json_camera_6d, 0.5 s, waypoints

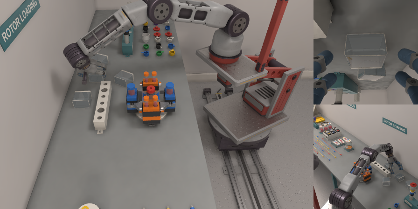R -318 -164 1221, 2 12 99, -100 -2 2, 90, tips 18 -53 147, 18 53 147, -18 53 147, -18 -53 147. Base. Camera 785, 0 -73 -68
{"arm": {"position": [-0.318, -0.164, 1.221], "rotation": [-0.023, 0.992, -0.123, -1.000, -0.021, 0.022], "gripper": 0.090, "thumb": [0.018, -0.053, 0.147], "index": [0.018, 0.053, 0.147], "middle": [-0.018, 0.053, 0.147], "ring": [-0.018, -0.053, 0.147]}, "base": [0.000, 0.000, 0.000]}

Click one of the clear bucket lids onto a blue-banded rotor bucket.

{"arm": {"position": [-0.318, -0.158, 1.270], "rotation": [-0.029, 0.991, -0.131, -0.999, -0.026, 0.030], "gripper": 0.082, "thumb": [0.018, -0.048, 0.147], "index": [0.018, 0.048, 0.147], "middle": [-0.018, 0.049, 0.147], "ring": [-0.018, -0.048, 0.147]}, "base": [0.000, 0.000, 0.000]}
